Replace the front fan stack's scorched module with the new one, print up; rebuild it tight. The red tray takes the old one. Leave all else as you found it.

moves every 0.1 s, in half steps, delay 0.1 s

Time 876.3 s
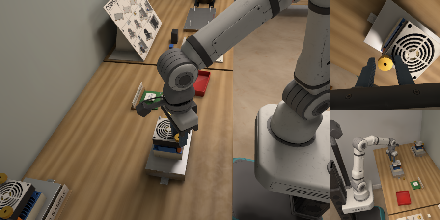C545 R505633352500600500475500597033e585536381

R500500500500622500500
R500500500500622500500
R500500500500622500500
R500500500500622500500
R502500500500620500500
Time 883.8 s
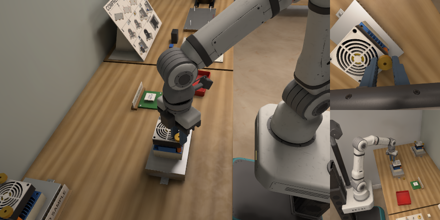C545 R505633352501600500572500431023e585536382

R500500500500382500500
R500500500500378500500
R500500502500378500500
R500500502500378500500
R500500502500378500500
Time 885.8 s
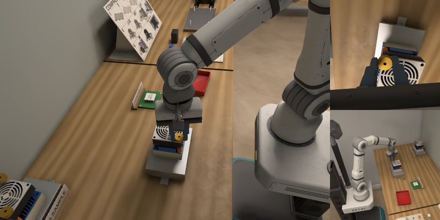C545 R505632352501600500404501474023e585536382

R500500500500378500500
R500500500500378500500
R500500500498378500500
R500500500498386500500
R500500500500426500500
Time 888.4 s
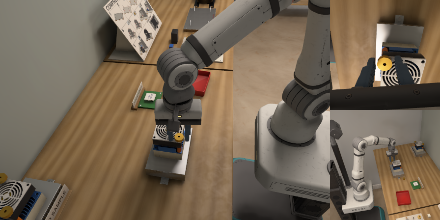C545 R505633352500600500401500514033e585536382

R500500500500614500500
R500500500500612500500
R500500500500612500500
R500500500500612500500
R500500500500612500500
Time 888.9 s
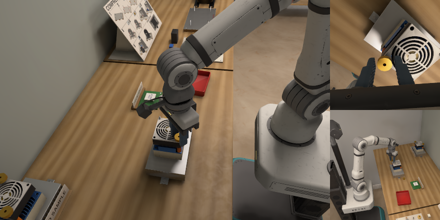C545 R505633352500600500456500590033e585536382

R502500500500612500500
R500498500500612500500
R500498500500612500500
R500500500500612500500
R500500500500606500483
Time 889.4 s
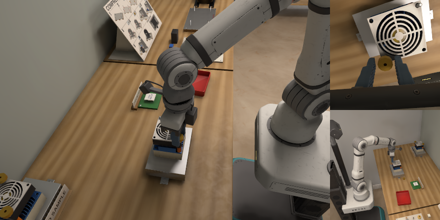C545 R505633352500600500557500582033e585536382

R500500500500564500500
R500500500500512500500
R502500500500450500500
R500500500500408500500
R500500500500384500500
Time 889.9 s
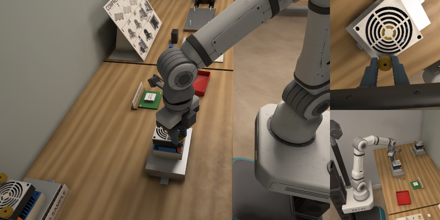C545 R505633352501600500555500584023e585536382

R500500500500380500492
R500500500500380500500
R500500500500380500500
R500500500500380500500
R500500500500380500500
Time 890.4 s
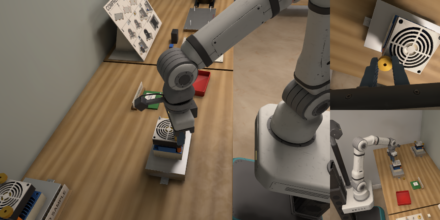C545 R505633352500600500456500590023e585536381

R500500500500380500500
R500500500500378500500
R500500500500378500500
R500500500500380498500
R500500502500380498500
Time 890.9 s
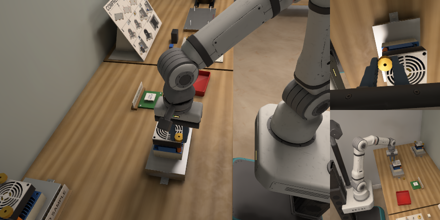C545 R505633352500600500400500508023e585536382

R500500502500380500500
R500500502498380500500
R500498502498380500500
R498498502500380500500
R498496502500380500500
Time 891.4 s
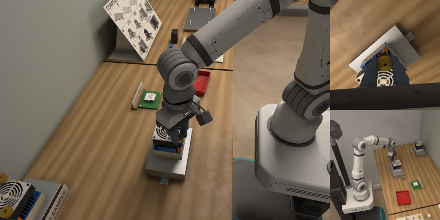C545 R505633352501600500442500418023e585536382

R498494500500380500500
R500494500500388500500
R500496500500426500500
R500498500500468500500
hold
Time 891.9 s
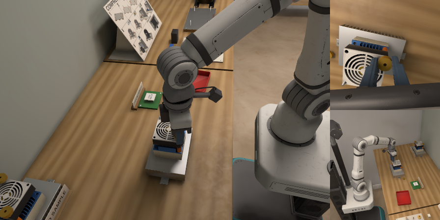C545 R505632352501600500513500401023e585536382

hold
R500486500
R498472500500504500500
R492462490500520500500
R484464480500540500500
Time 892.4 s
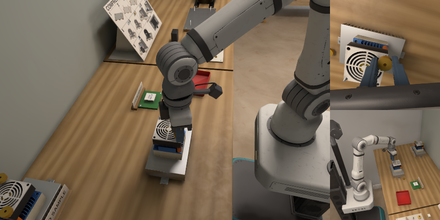C545 R505627352501600500508500400023e586536382

R472478466500568500500
R466490458500590500500
R463498451500602500500
R463500451500604500500
R465502452500604502500
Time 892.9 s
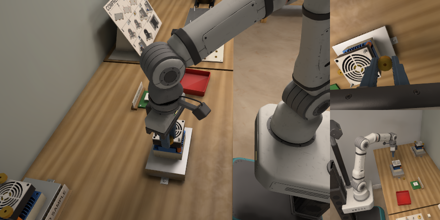C545 R498624342501600500446501416023e580538378

R464506456500604500500
R468510459500604500500
R471516463500604500500
R474520468500604500500
R478524471500604500500
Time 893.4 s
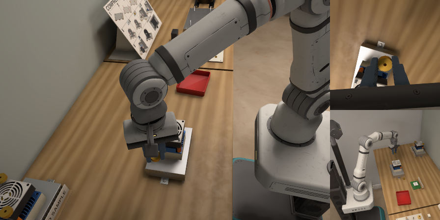C545 R489627331501600500400501498023e569543371

R481530476500606500500
R486536479500606502500
R489542485500604500500
R490546488500604500500
R493552492500604500500
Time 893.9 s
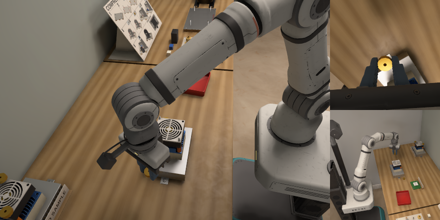C545 R485637327501600500437501577023e563547367

R497554495500604500500
R498558498500604500500
R498562500500598500500
R500574500500572500500
R502580500500540500500
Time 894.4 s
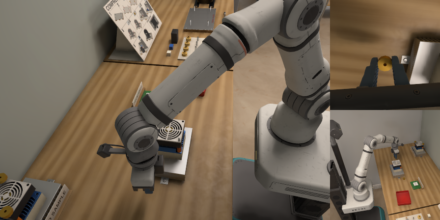C545 R484650326501600500509500600023e559550364

R502570500500516500500
R500552500
R500532500
R500520500
R502510500
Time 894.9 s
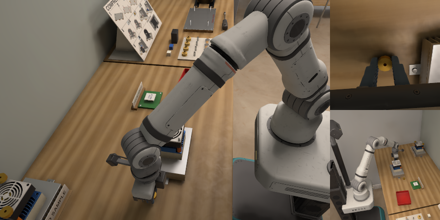C545 R484664326501600500520500598023e554554361

hold
hold
R500500500500500500500
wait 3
R500500500500500500511
hold
hold
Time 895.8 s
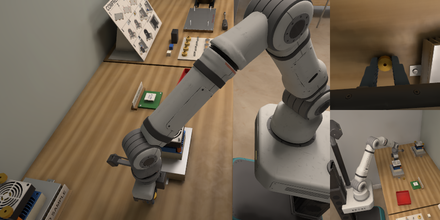C545 R484665326500600500520500598030e554554361

hold
R500490500
R500470500
R502440500
R502410500
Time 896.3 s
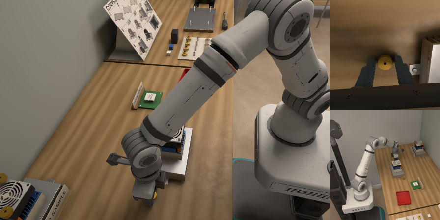C545 R484661326500600500520500598034e556553362

R502390502
R501382504
R505388515500500498540
R513398535502500498540
R522418560502500498540
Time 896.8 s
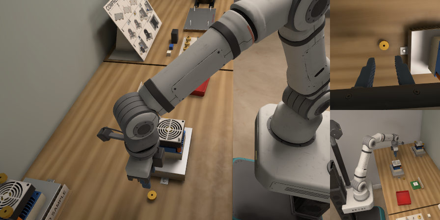C545 R485635328500600500520500598040e565545368

R531444584500500500540
R536470600500500500540
R539488608500500500535
R539498604
R534506591
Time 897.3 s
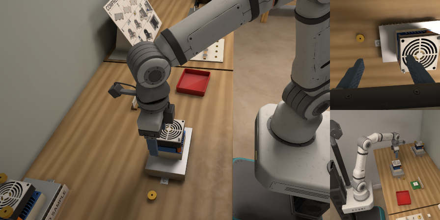C545 R494624350500600500520500598075e579538381

R526516569
R514530540
R507532518
R501522504
hold
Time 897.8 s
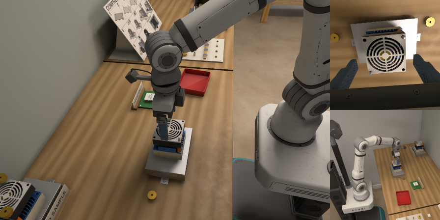C545 R498630363500600500520500598097e582536384

R500500500
hold
hold
R500510500
R500524500
R500536500
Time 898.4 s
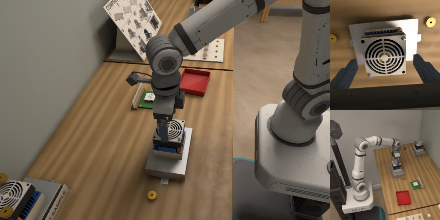C545 R498632363500600500520500598097e581537383

R500538500502500500500
R500532500
R500522500
R500512500
hold
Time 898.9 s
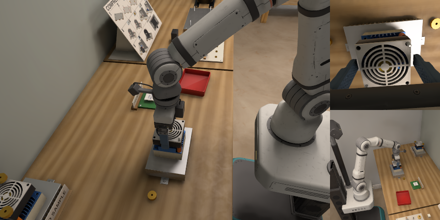C545 R498639363500600501520499598097e578538383

hold
R500498500500500500478
hold
hold
hold
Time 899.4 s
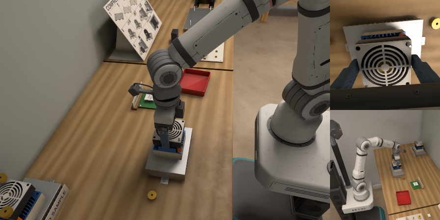C545 R498639363500600501520499598082e578538383

hold
hold
R502500500500500500493
R502500500500500500504
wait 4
R500488500
R500472500
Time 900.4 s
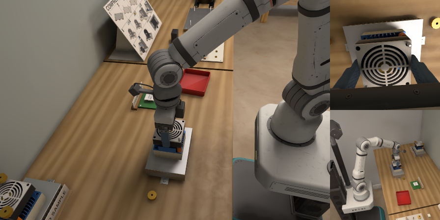C545 R498639363500600501520499598081e579538383

R500446500
R502428500
R513430499
R530446494
R560472488
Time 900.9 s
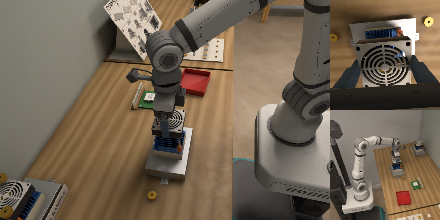C545 R500625362500600501520499598081e586535384

R585492483
R600512480
R598530480
R581558484
R562580488
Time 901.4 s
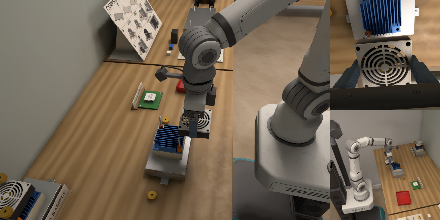C545 R521627358500600501520499598081e602533388

R534600493
R515608497
R504610501
R502602500
R500576500
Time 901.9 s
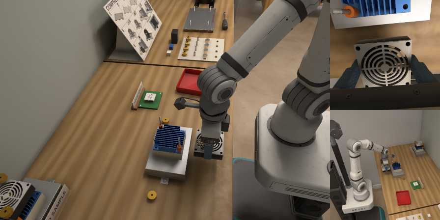C545 R528653357501600501520499598081e592534383

R500552500
R500530500
R502518500
R500508500
hold
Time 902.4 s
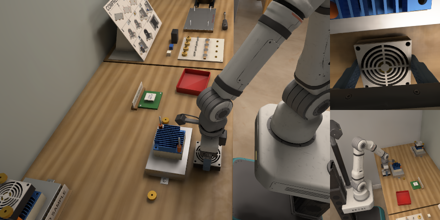C545 R528663357500600501520499598081e586536381

hold
R500500500
hold
hold
R500500500500500500500
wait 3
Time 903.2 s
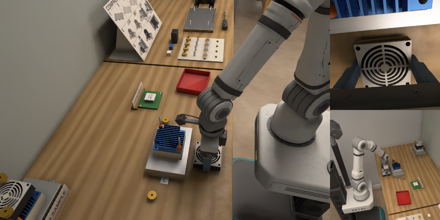C545 R528663357500600500520499598081e586536381

hold
R500500500500500500517
hold
hold
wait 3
R500494500
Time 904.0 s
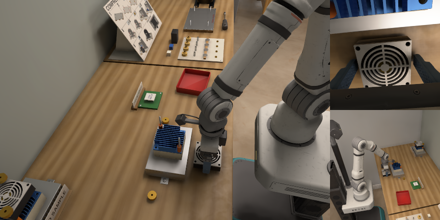C545 R528663357500600500520499598098e586536381

R500472500
R500446500
R500416502
R498396502
R491382502
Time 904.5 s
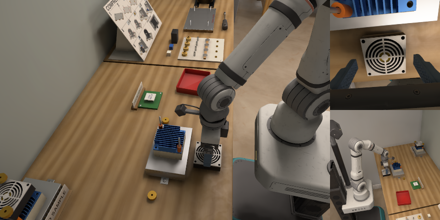C545 R527648357500600500520500598098e596534385

R483386503502500500504
R460402508
R434422513
R406450519
R395474521
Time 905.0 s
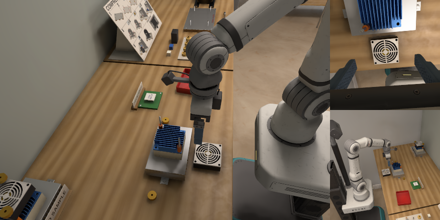C545 R515625359500600501520499598102e598533387

R402496520
R421514516500500500500
R451542510
R475562503
R494566501
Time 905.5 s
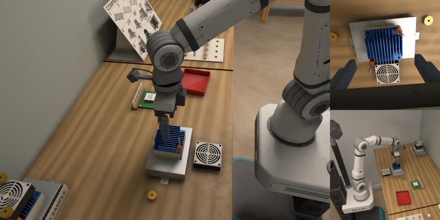C545 R499630363501600501520499598102e583536384

R498554500
R502532500
R500512500
hold
hold
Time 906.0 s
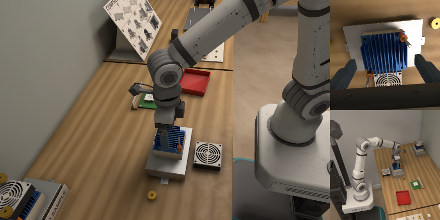C545 R498639363500600501520499598102e579538383

R500502500
R500518500
R500536500
R500550500
R500550500
R500542500
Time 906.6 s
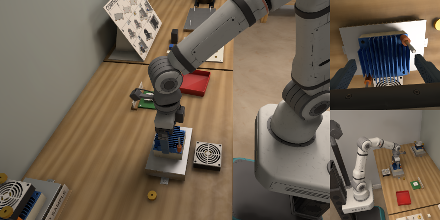C545 R498645363500600501520499598102e576539382

R500530500
hold
R502504500
hold
R500500500500500500476
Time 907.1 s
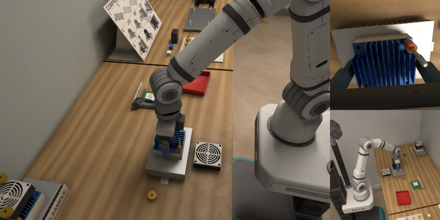C545 R498652363500600501520499598102e573540381

hold
hold
hold
hold
hold
hold
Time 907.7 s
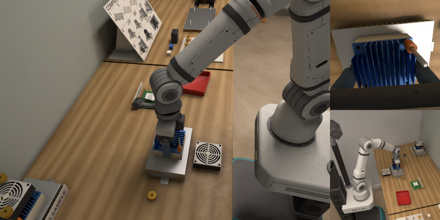C545 R498652363500600501520499598085e573540381

R500500500500500500492
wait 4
R500488500
R500474500
R500456500
R500440500
R500424500
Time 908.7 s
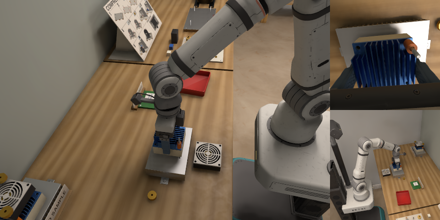C545 R498644363500600501520499598085e576538382

R500412500
R500412500
R500418500
R496436501
R487452503
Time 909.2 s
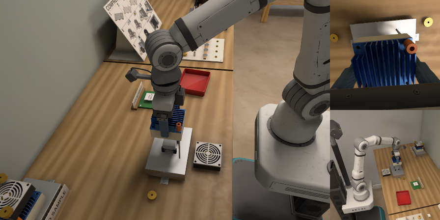C545 R498626363500600501520499598085e583536384

R473472504
R458484505
R441494508
R424496511
R411502514
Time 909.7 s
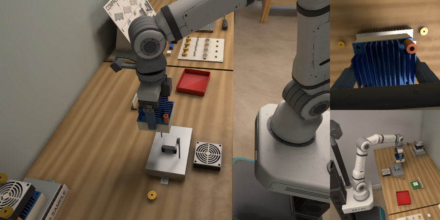C545 R486620365501600501520499598085e574539383

R407506513
R416516513
R428528512
R443542508
R456556505
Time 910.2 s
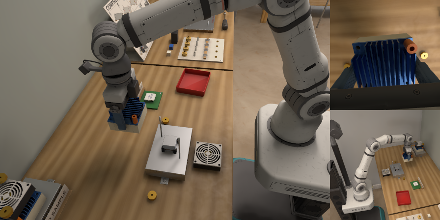C545 R467626368501600501520499598085e556548382

R471572504
R483584505
R491590502
R498592500
R502582498
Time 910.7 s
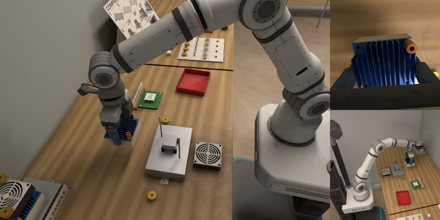C545 R462647368501600501520499598085e548554381

R502570500
R502550500
R500536500
R500522500
R500516500
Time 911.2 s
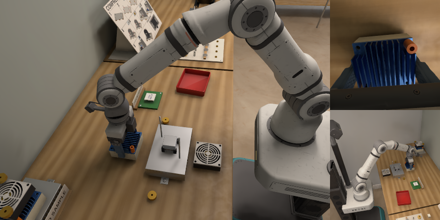C545 R462660368500600501520499598085e544557380

R500508500
hold
hold
R500498500
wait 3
R500500500500500500516
hold
hold
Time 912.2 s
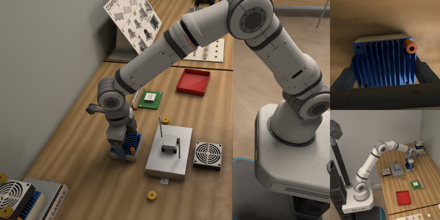C545 R462661368500600501520499598096e543558380

hold
R502490500
R502470500
R502440500
R500412500
